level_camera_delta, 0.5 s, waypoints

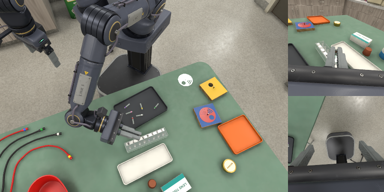R -346 531 438, 0 100 0, -84 0 54, 110. L -17 676 194, 93 25 -25, -25 -5 -97, 5. Camera 753, 1 88 47, 100 -1 0

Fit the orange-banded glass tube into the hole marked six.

R500500500 L498516487503506490498
